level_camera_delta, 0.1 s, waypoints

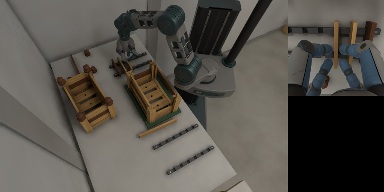R -102 890 821, 1 100 0, -96 1 28, 28, tips 0 -24 158, 23 0 158, 0 23 157, -23 0 157. Base. Camera 979, 1 86 51, 100 -1 0

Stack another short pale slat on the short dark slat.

R500508500500501501499t500499500i499500500m500499500r500500500 B500500500
